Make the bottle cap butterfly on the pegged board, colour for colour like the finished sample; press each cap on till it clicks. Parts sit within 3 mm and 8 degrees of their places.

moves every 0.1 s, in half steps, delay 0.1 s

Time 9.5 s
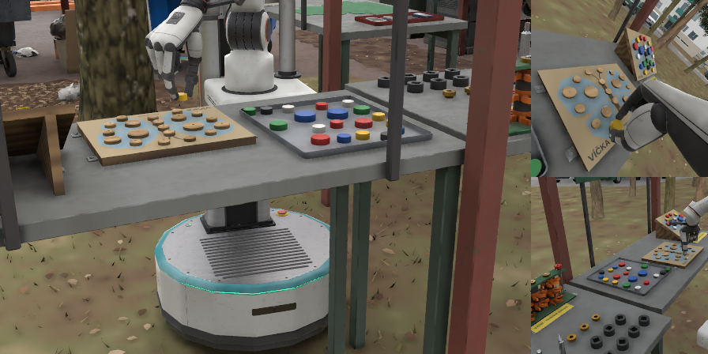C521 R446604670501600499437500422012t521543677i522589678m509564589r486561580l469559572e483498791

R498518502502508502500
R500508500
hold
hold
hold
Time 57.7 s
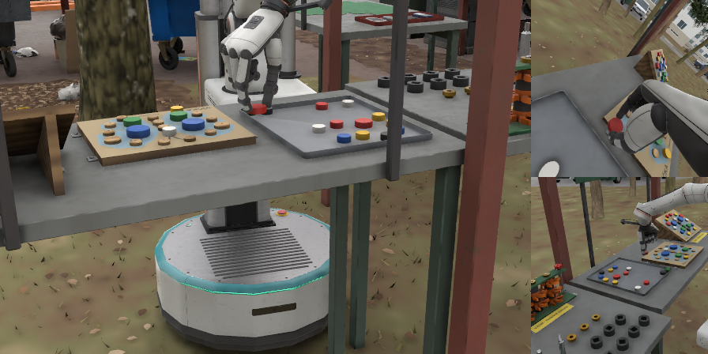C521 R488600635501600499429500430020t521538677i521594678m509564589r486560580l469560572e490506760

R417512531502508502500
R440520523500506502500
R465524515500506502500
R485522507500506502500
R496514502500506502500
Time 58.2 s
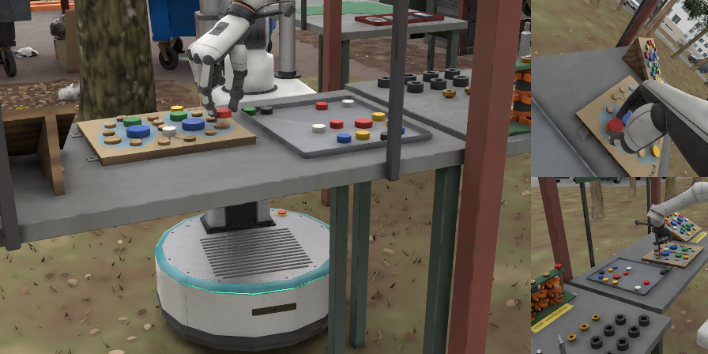C521 R473605640500600500424500434020t521538677i521594678m509564589r486560580l469560572e487505762

R500508502
hold
hold
hold
R500502500
R498508498
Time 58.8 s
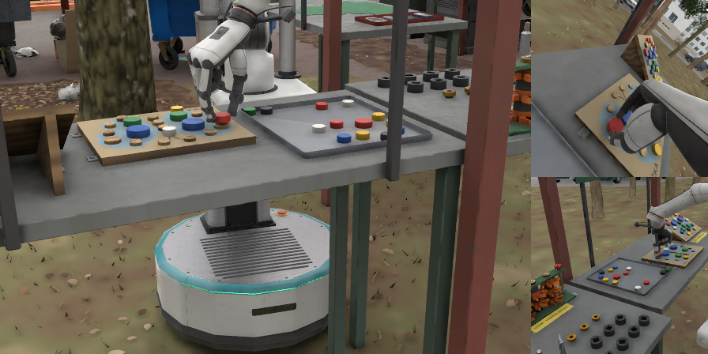C521 R473607640500600500423500436020t521538677i521594678m509564589r486560580l469560572e487505761

R498512500
R498512502t501506499i501495499r500501500
R500510502t500502500i500498500
R500508502t500499500i500501500r500499500
Rt500499500i500501500r500499500
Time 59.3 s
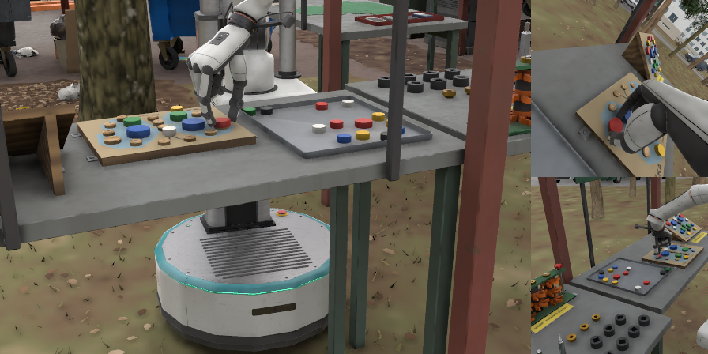C521 R473610639500600500423500436021t521537677i521595678m509564589r486561580l469560572e487506760

R500498502t500498500i500502500
R500488502500502498500t500498500i500502500
R504478502498504498500t500496500i500505500m500499502r500500502l500499502
R522468500496504498500i500504500m500499508r500497504
R545464496496504498500t500502500i500498500m500497511r500498508l501497507
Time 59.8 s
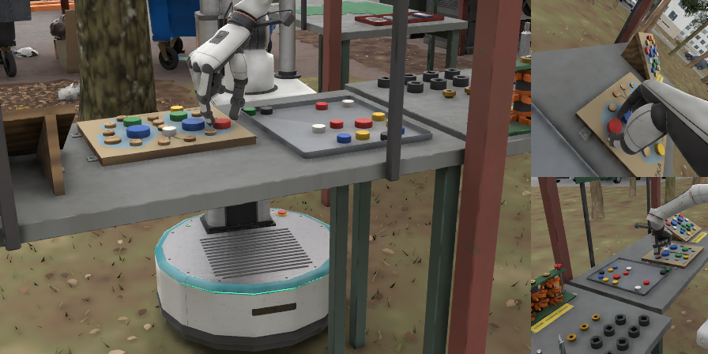C521 R474607639501600499422500437027t521533677i521599678m509563591r486559581l469559573e487505761

R569470490496504498500t500504500m500498510l501498504
R589482488496504498500m499500507r500500504l501498507
R595492488496504498500m499500503r500500503l501499506
R598496486496504496500m500501503r500500503l501499505
R596500486496504496500r500500503
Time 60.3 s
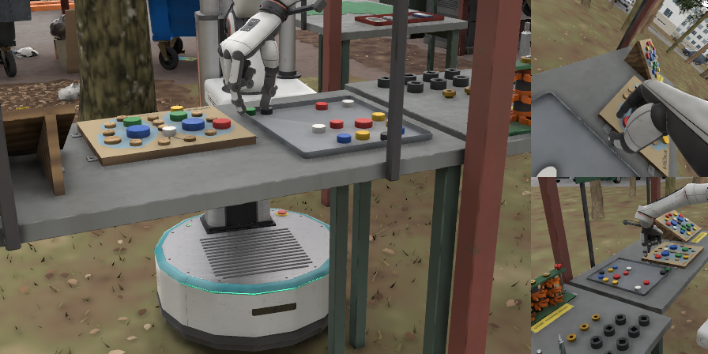C521 R496602636503600495420499441021t521536677i521597678m509561603r486557590l470555583e494507758

R593500488496504496500r500500503l500500501
R595498488496504496500r500500503
R595498488496504496500
R598498486496504496500
R596498486496504496500
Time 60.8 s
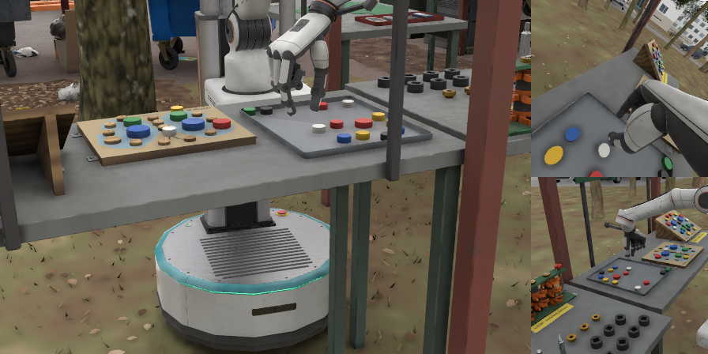C521 R523602632505599491417499444022t521537677i522597678m509562605r486557594l469555584e505513751

R594498486496504496500
R593500488496504496500
R595502488496504496500
R593504488494504496500
R581510489494504496500
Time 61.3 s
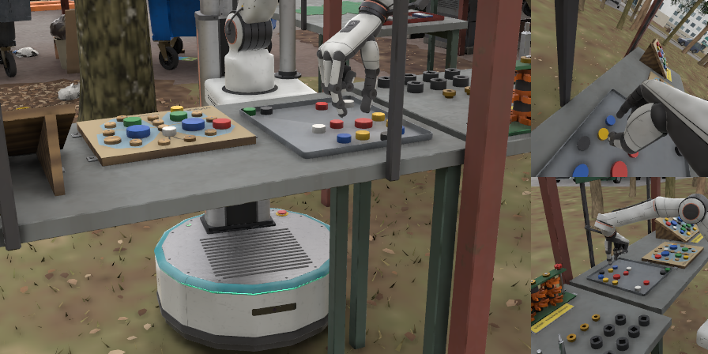C521 R550602627507599487414499448021t521537677i522597678m509562605r486557594l469555584e518523743

R563516491496504496500
R535518495496504496500
R516518497494502496500
R504512500
R498504502498502498500
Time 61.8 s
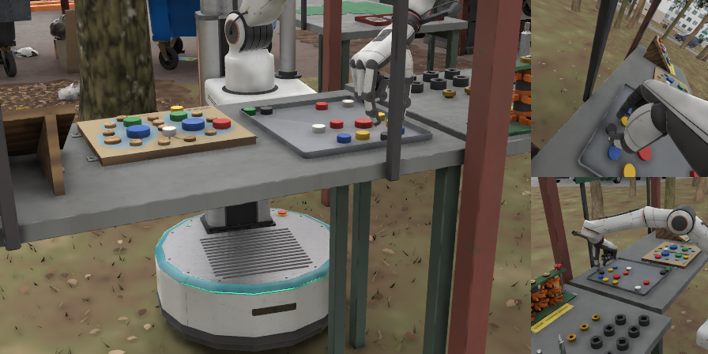C521 R563607625509598483412500452021t521537677i522597678m509562605r486557594l469555584e524529740

R496500502
hold
hold
hold
R498508500
R498520498
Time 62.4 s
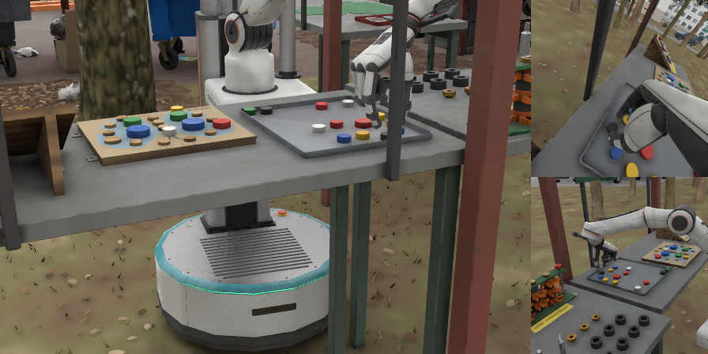C521 R563608625509598482412500452021t521537677i522597678m509562605r486557594l469555584e524530740

R498526498
R498522500t500504500i500496500
R498516502t500506500i500494500
R498508502t500506500i500494500
R498502502t500505500i500494500
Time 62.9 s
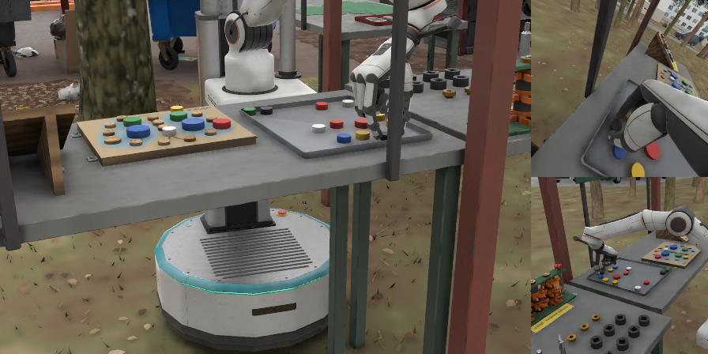C521 R563614625509598483412500452015t521541677i522592678m509562605r486557594l469555584e524531739

Rt500502500i500497500
Rt500504499i500495499r500500499
Rt500508497i501492497m500500496r500500496l501501497
Rl501501496
R498496502t500510498i501491498m500500495r500500496
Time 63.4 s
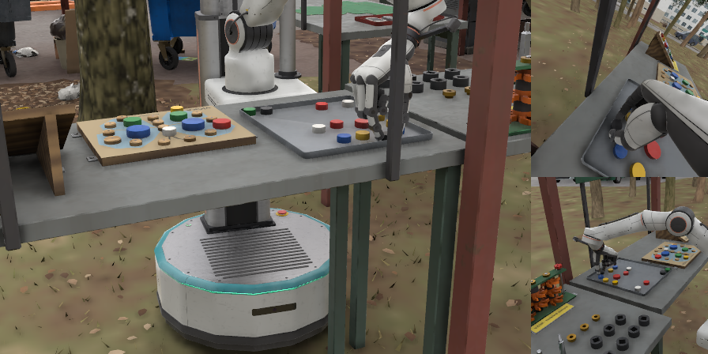C521 R563614625509598483412500452012t521543677i522589678m509562603r486557591l470556582e524531739

R498482502500502500500t501509498m500500495r500500496l501501496
R494466501500504500500r500500496
R478450502500510500500m500500496r500501496l501501497
R457444504500518500500m500500496r500501496l500501497
R429450508500520500500
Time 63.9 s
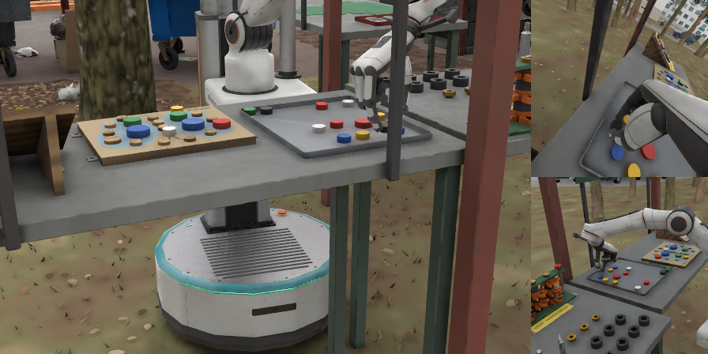C521 R559607625508598482409500458011t521543677i521589679m510563596r486558585l470557577e523529739

R405466512500520500500m500500496r499501496l500501497
R393480513500520500500m500500496l500501497
R391488513500520500500
R391496513502520500500m499501497r500502498l500501499
R389498513502520502500
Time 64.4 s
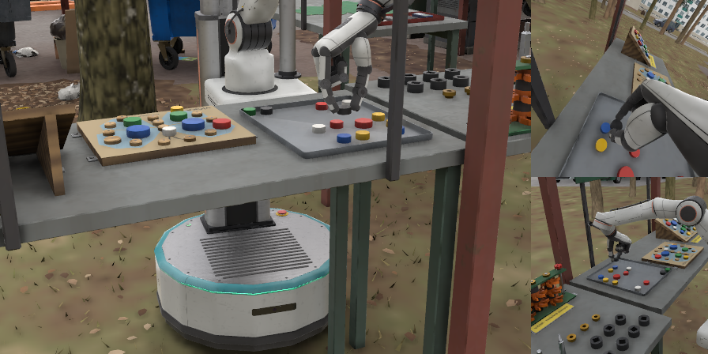C521 R533600628506598480403501476011t521543676i521589679m510563590r486558581l469559573e511519744

R389498511502520502500
R391498511502520502500
R391500513500520502500
R393500513500520502500
R391498513502520502500
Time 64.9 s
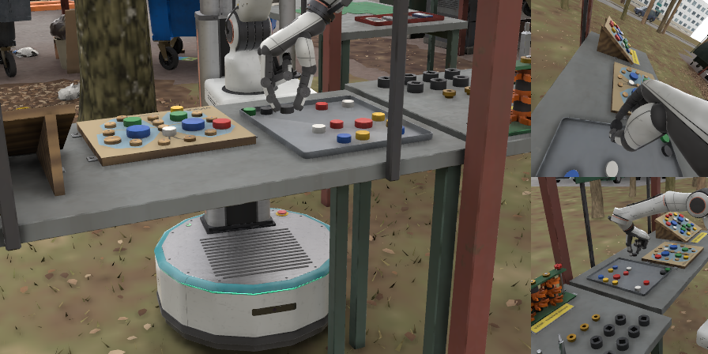C521 R503600631502598480400501494012t521543676i521590679m509564589r486560580l469560572e500514746

R391498511502520500500
R393500511500520500500
R391500513500522502500
R393498513500520502500
R391498511500520502500
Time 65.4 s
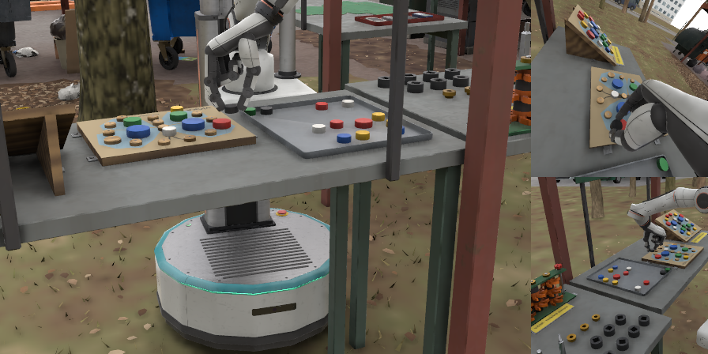C521 R473600634499598480401501513012t521543676i521590679m509564589r486560580l469560572e491513746

R391502511500520502500
R397508511500520502500
R411512510500520502500
R433516508500520502500
R461520505502516502500
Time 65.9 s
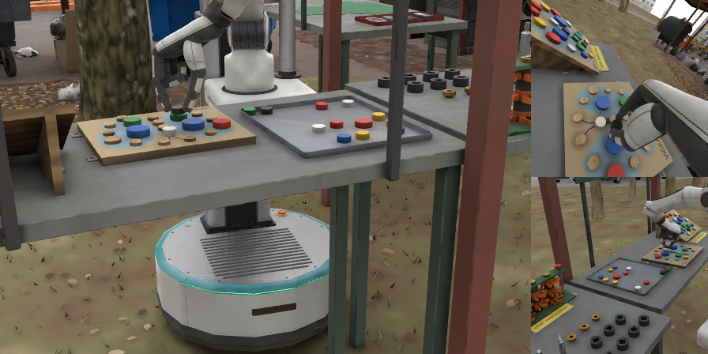C521 R446602636495598481405501531012t521543676i521590679m509564589r486560580l469560572e483515743

R484520503500512502500
R494516503500508502500
R498506504500504502500
hold
R502500502
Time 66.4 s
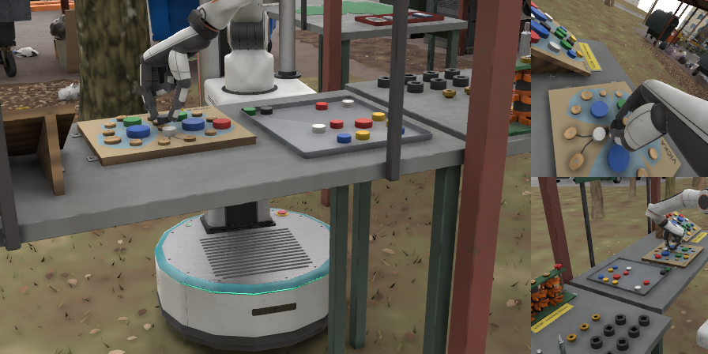C521 R441606637492598482408500539012t521543676i521590679m509564589r486560580l469560572e482517740

hold
hold
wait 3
R502498502
hold
hold
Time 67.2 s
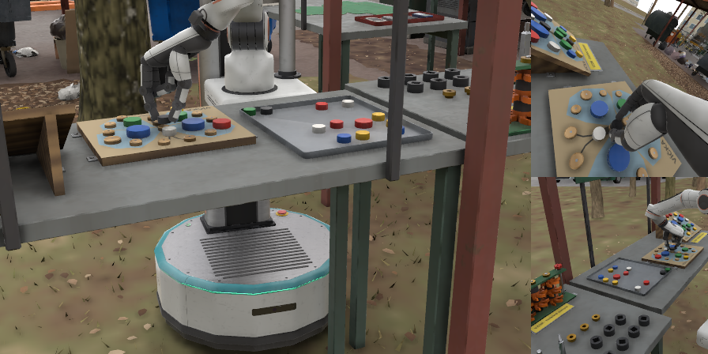C521 R442607637492598482408500539012t521543676i521590679m509564589r486560580l469560572e483517740

hold
R498502500
R496508500
R496512502
R498512502t501506499i501493498r500501500
R500510502t500502500i500498500
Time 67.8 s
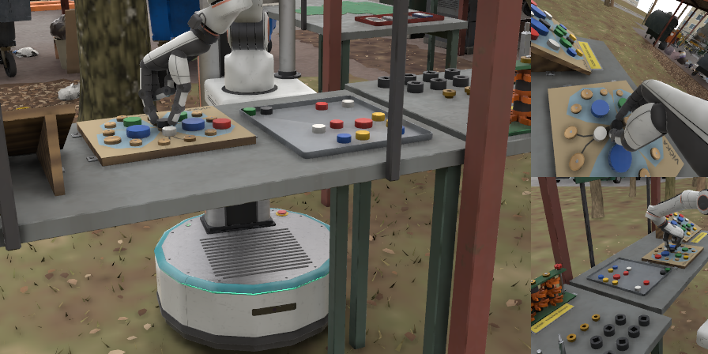C521 R441609636492598482408500539012t521543677i521590679m509564589r486560580l469560572e482518739

R500508502t500499500i500501500r500499500
Rt500499500i500501500r500499500
Rt500498500i500502500
R502488502500498500500t500498500
R506476503500494500500t500495500i499506500m500499503r500500502l500499502
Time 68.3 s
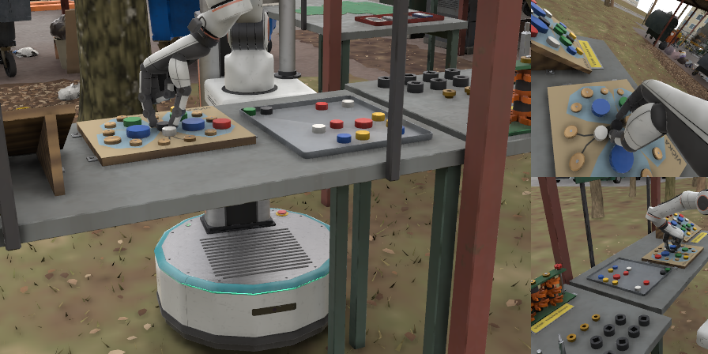C521 R441610636492598482408500538016t521541677i521592679m509564589r486560580l469560572e482518739

R526468502502488500500t501497499i500504499r500497504l499500504
R548468502504482500500t501500500i500500499m500499510r500498508l500498505
R574474500504478500500t500499500i500500499m500499506l502497508
R594480500504478500500m500497507r500500504l502497505
R602488501504478500500m500498506r500500503l501498504
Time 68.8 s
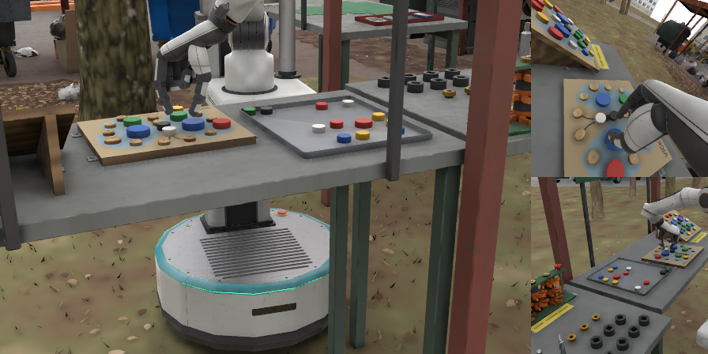C521 R457603636495599484403499522020t521538677i521596678m509561598r486557588l470556581e488514744

R600494501504478500500r500500503l500500503
R600496501504478500500r499500503l500500503
R602498501504478500500m500501502r499500503
R600498501504478498500
R600500501504478498500m500501502
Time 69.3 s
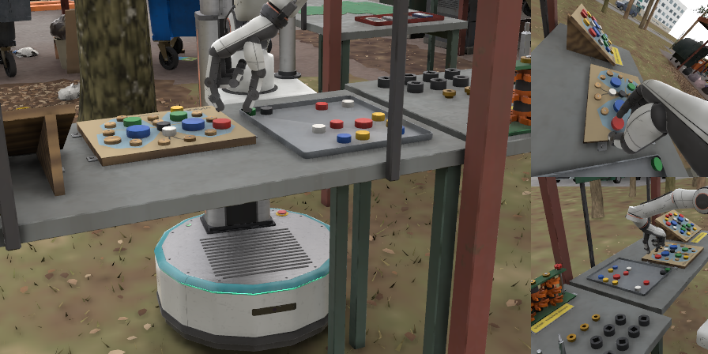C521 R486602636496599487400497501020t521537677i521597678m509560603r486557593l470556585e496514746

R600498501504478498500m500502502
R602498501504476498500
R600498501504476498500
R600498501504478498500
R598498500504478498500
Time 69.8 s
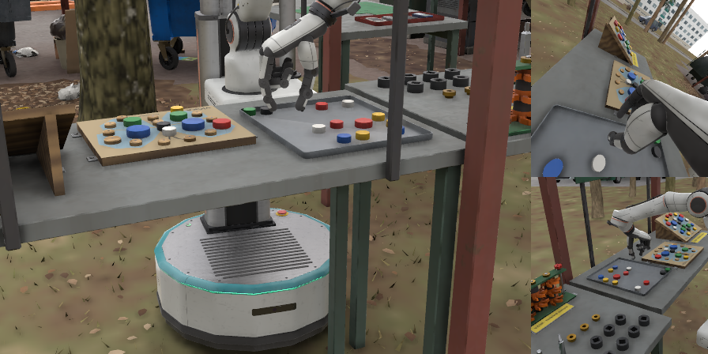C521 R514602636498600491402496480021t521537677i521597678m509561605r486557593l470556585e506516746

R602500501504478498500
R602498501504478498500
R598498500504478498500
R598498498502478498500
R600500499502476498500
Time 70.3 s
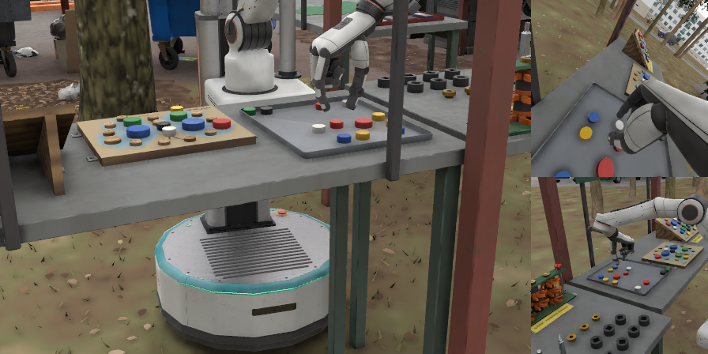C521 R543602636499600495408497460021t521537677i521597678m509561605r486557593l470556585e517522744

R602502501504476498500
R594506500504478498500
R580510499502478498500
R564514499502478498500
R540516499502482498500
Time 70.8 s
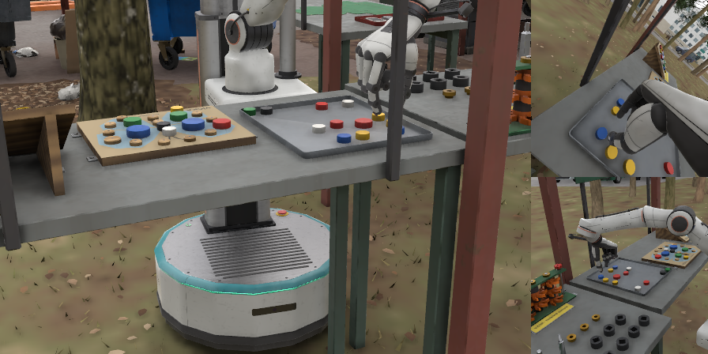C521 R567605637499600499419498441021t521537677i521597678m509561605r486557593l470556585e527531741

R518518500502488498500
R502512498500492496500
R496504498
R496498500
R498500502500500500500
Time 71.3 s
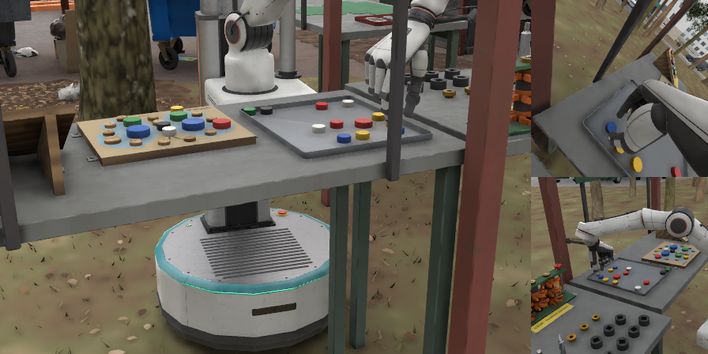C521 R570608636500600500423500436021t521537677i521597678m509561605r486557593l470556585e527531742

hold
hold
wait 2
R494498501
hold
hold
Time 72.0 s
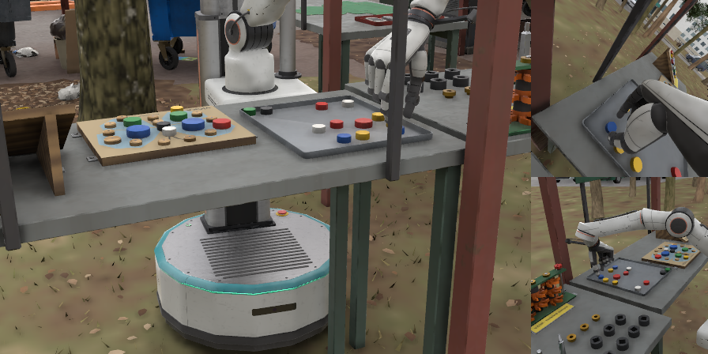C521 R570608636500600500423500436021t521537677i521597678m509561605r486557593l470556585e527530742

hold
R498508500
R498520500
R498524500
R498520502t500503500i500498500
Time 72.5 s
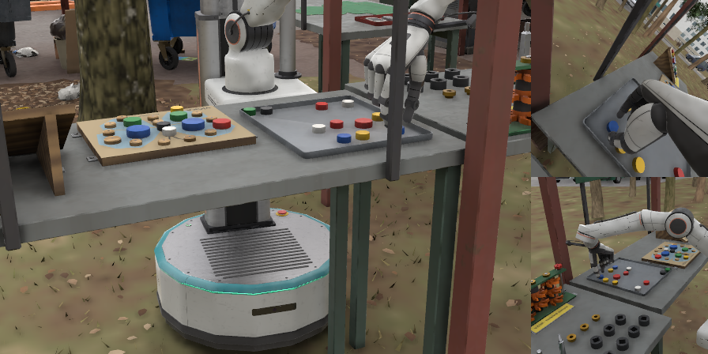C521 R570612636500600500423500436021t521537677i521597678m509561605r486557593l470556585e528531741

R498514502t500505500i500496500
R498506502
R498500502t500504500i500496500
Rt500504500i500496500
R498498500t500504500i500496500
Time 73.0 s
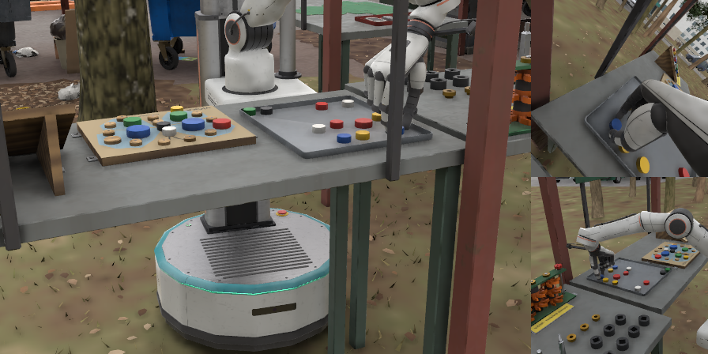C521 R570614636500600500423500436012t521543677i522592678m509562605r486557593l470556585e528532741

Rt500501500i500499500
Rt500504499i500496499m500500498r500500499l501500498
R498496502t501506498i501493498m500499495r500500496l501500496
R496484502500502500500
R492466501500506500500t500508498i501492498m500500495r500500496l501501496
R476450502500514500500m500500495r500501496l501501496
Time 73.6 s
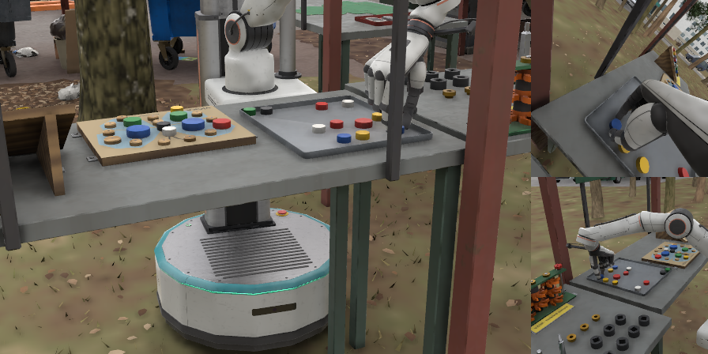C521 R570612636500600500423500437011t522544676i522591678m509561600r486557589l470556581e528532741

R453446504500520500500m500500496r500501496
R425456506500522500500m500500496r500501496l500501497
R401470506502522500500m500500496r500501496l500501497
R389480505502522500500t501508498m500500496r500501496l500501497
R387486506500524500500m500501496r500501497l500501497
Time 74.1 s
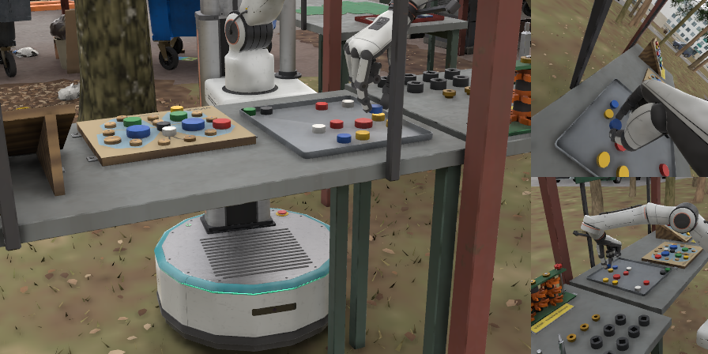C521 R551601637500600500412500452011t521544676i522591678m510561593r486558583l470558575e518524743

R389492507500524500500
R385496506502524502500m500502498r499502498l500501498
R387498506502522502500
R387500506502524502500
R389500507502524502500
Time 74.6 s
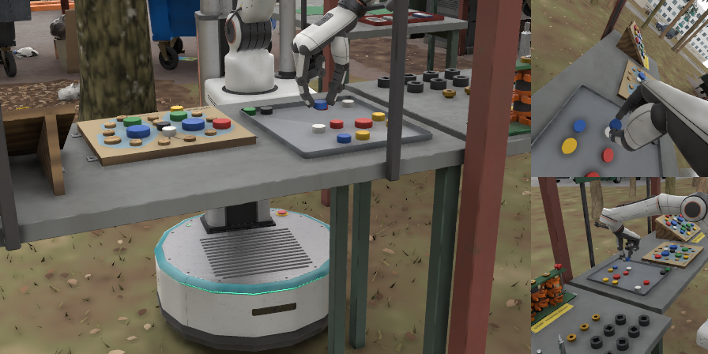C521 R521600638501600500404501473012t521544676i522591678m510563589r486560580l469559572e507517745

R387500504500522502500
R387500506500522502500
R387498506502524502500
R391500505502524502500
R389500505500524502500
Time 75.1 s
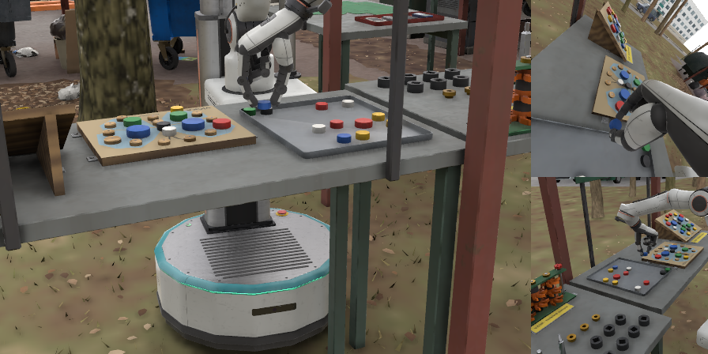C521 R491600639501600500400501494012t521544676i522591678m510564589r485560580l469559572e496515744

R389498507500524502500
R391498507500522502500
R391500507500522502500
R391500507500522502500
R389500507500522502500
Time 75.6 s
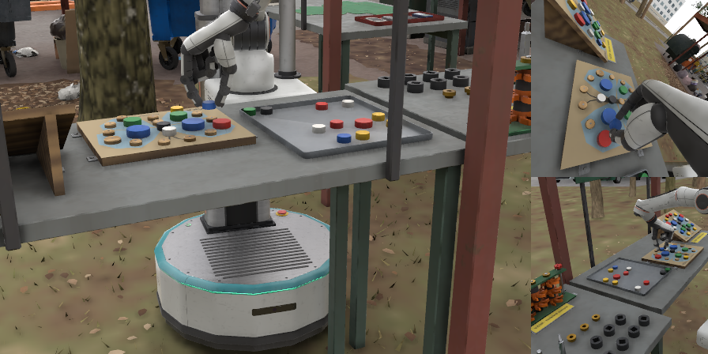C521 R460600641501600500401501516012t521544676i522591678m510564589r485560580l469559572e486516741

R391500507502522502500
R391498505500524502500
R389502505500524502500
R393504507500522502500
R397508507500522502500
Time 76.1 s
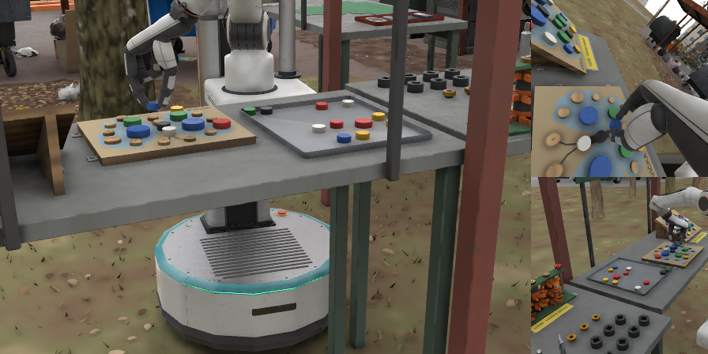C521 R430600642501600500407501538012t521544676i522591678m510564589r485560580l469559572e475522735

R409510506500522502500
R433516504500522502500
R462518503500518502500
R482520502500512502500
R494512501500506502500
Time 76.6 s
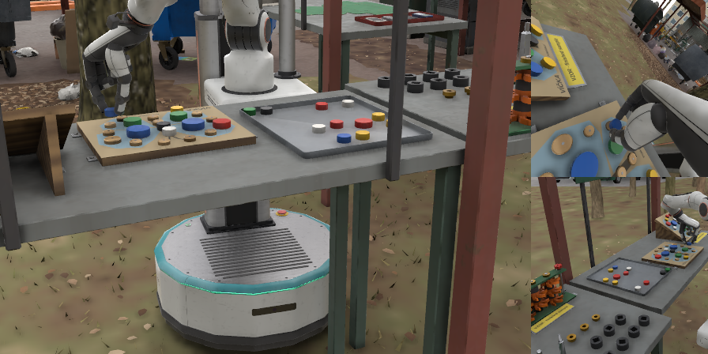C521 R411605642501600500416501555012t521544676i522591678m510564589r485560580l469559572e467531728

R500506502
hold
hold
hold
hold
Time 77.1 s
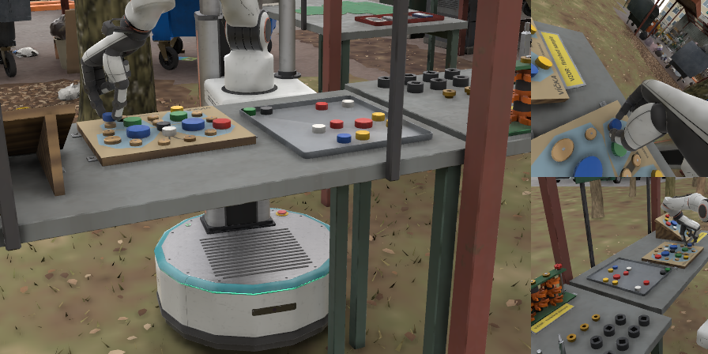C521 R410607643500600500417500556012t521544676i522591678m510564589r485560580l469559572e467531728

hold
R504498502500502500500
hold
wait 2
R500502504
R500508504
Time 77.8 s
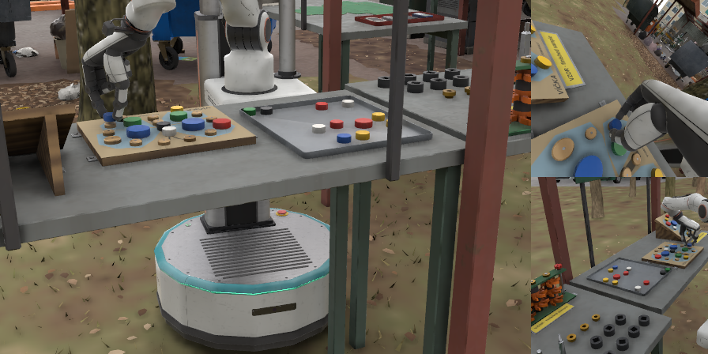C521 R411607643500600500418500557012t521544676i522591678m510564589r485560580l469559572e467531727

R500510504
R500512504t501506499i500495499r500501499
R500510502t500502500i500498500r500501500
R502506502t500499500i500501500r500499500
R502502502t500499500r500499500
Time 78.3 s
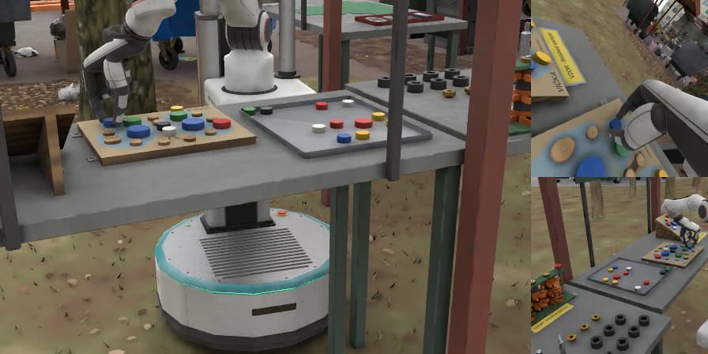C521 R410610643500600500418500557013t521543677i521592678m510564589r486560580l469559572e467532727

R502498502t500498500i500502500
R502488502500498500500t500497500i500502500
R508476503500494500500t500497500i500503500
R528468504498488500500t500496500i500502500m500499505r500499502l501498503
R550466504498482500500m499498509r500498509l500498505
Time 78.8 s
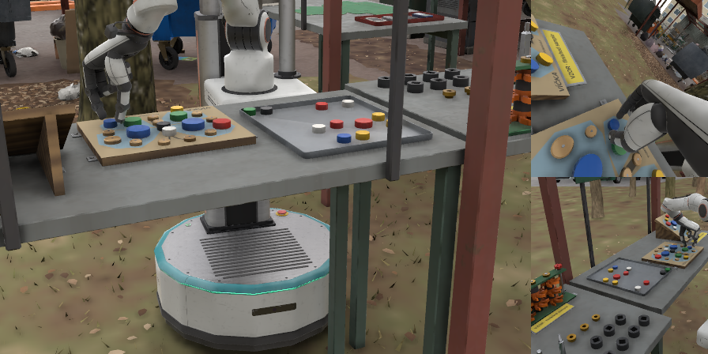C521 R413606643500600500415500553019t521539677i521595678m510563591r486559580l469559573e469528730

R576472504500480500500t500493500i500505500m499498510l501497505
R598482506500480500500t500494500i500505500m499500509r500499505l501498506
R608488507500480500500m500501507r500500503l501500505
R604492509500480500500m500500503r500500503l500500504
R602496509500480500500m500500502r500500503
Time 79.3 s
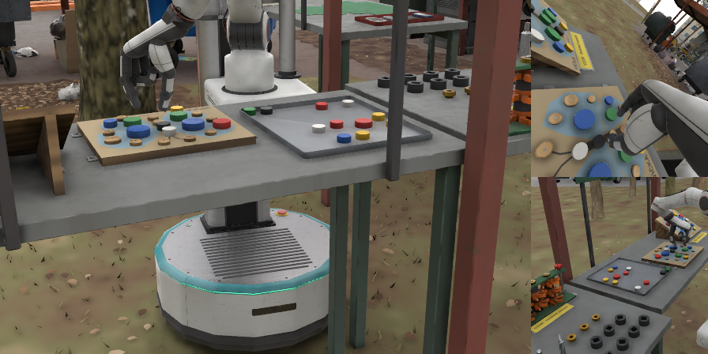C521 R438602644500600500406500535028t521533677i522601678m509562604r486557590l469556582e480518739

R604498507500480500500m500500502r500500503l500500502
R606496507502478498500r500500503l501500502
R606498507502478498500
R602498507500480498500
R602498507500480498500
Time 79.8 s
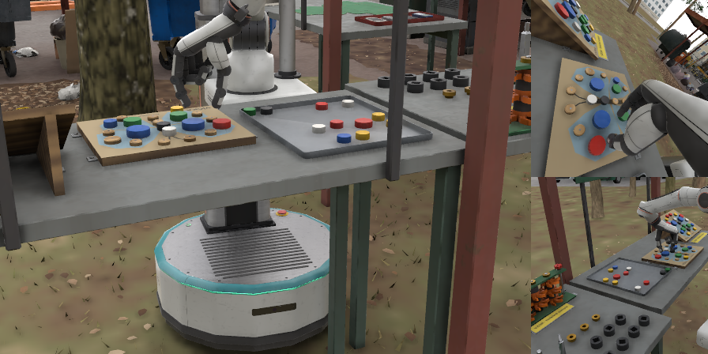C521 R467602646499600500401499516028t521532677i522601678m509561605r486557594l470556584e490513746

R602498507500480498500
R604498507500480498500
R604498507500480498500
R602498507500480498500
R604498507500478498500
